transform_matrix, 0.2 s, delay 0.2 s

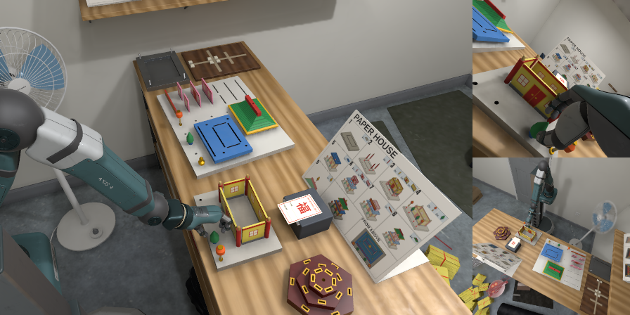R 1 -506 83, -3 -16 -99, -13 -98 17, 35, tips 15 21 125, 24 71 125, 6 72 126. Base. Camera -499 -314 928, 62 -32 -72, -45 -89 1
matrix: 0.991 -0.130 -0.033 0.001 -0.134 -0.977 -0.163 -0.506 -0.011 0.166 -0.986 0.083; gripper: 0.035; thumb: 0.015 0.021 0.125; index: 0.024 0.071 0.125; middle: 0.006 0.072 0.126
base: 0.000 0.000 0.000

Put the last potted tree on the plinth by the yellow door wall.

matrix: 1.000 -0.004 -0.008 0.067 -0.006 -0.984 -0.177 -0.519 -0.007 0.177 -0.984 0.130; gripper: 0.036
